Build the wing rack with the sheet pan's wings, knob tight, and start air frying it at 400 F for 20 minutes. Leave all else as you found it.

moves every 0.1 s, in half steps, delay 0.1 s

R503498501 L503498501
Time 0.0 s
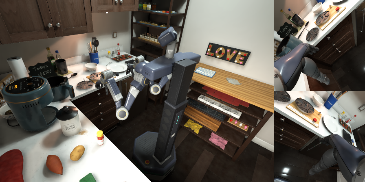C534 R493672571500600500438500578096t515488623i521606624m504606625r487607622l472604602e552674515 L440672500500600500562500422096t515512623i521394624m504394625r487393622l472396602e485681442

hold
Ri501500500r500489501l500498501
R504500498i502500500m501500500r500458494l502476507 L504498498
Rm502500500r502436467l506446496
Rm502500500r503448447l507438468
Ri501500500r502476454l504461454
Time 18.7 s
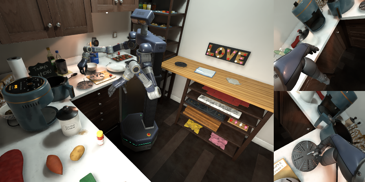C534 R377670564501600501463501407006t515534624i524555626m506556625r490543556l478542551e428636650 L475652464500600500597500526096t515512623i521394624m504394625r487393622l472396602e546661483

R493526490
Rt502512496i498491497m500495498
Rt502510497i499493497m500496498
hold
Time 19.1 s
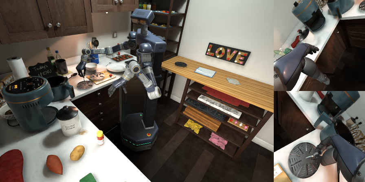C534 R376674562500600500463500407006t515534624i524555626m506556625r490543556l478542551e428637648 L475652465500600500597500526096t515512623i521394624m504394625r487393622l472396602e546661483

hold
Rt501510497i498493498
R502500504498500501500
R502502504496500500500
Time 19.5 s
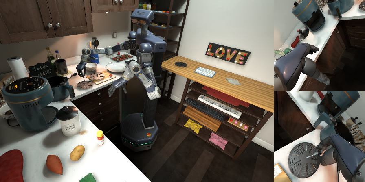C534 R376674562500600500463500407006t515534624i524555626m506556625r490543556l478542551e429638649 L475652464500600500597500526096t515512623i521394624m504394625r487393622l472396602e546661483

R500502504491500500500
R500504504493500499500
R502508504
R504510503
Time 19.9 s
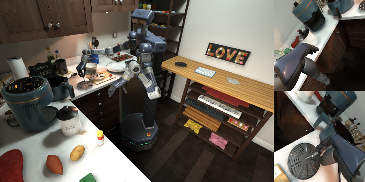C534 R376675563500600496463496407006t515534624i524555626m506556625r490543556l478542551e430640650 L475652465500600500597500526096t515512623i521394624m504394625r487393622l472396602e546661483

R503510501
R503508501
hold
R502502504
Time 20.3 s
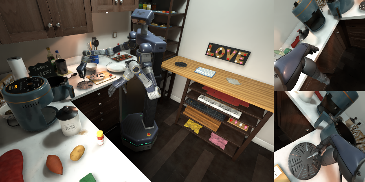C534 R376677563500600496463496407006t515534624i524555626m506556625r490543556l478542551e431641650 L475652464500600500597500526096t515512623i521394624m504394625r487393622l472396602e546661483

hold
hold
hold
R501500502
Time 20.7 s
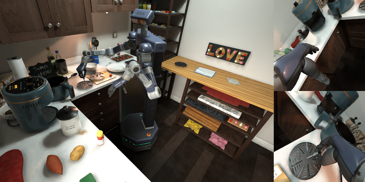C534 R376677563500600496463496407006t515534624i524555626m506556625r490543556l478542551e431641650 L475652464500600500597500526096t515512623i521394624m504394625r487393622l472396602e546661483

R501514502
R501532502
R501546502
R501552502e510518497
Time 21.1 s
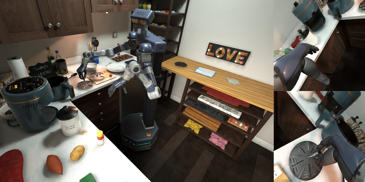C534 R376684563500600496463496407006t515534624i524555626m506556625r490543556l478542551e432644649 L475652464500600500597500526096t515512623i521394624m504394625r487393622l472396602e546661483

R503552501e510516497
R502550504e509518495
R501538502
R501524502
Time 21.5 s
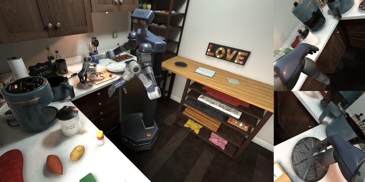C534 R376695563500600496463496407006t515534624i524555626m506556625r490543556l478542551e434648648 L475652464500600500597500526096t515512623i521394624m504394625r487393622l472396602e546661483

R503510501
hold
hold
Rt501508498i499494498m500497499
Rt500503499i499498499m500499499
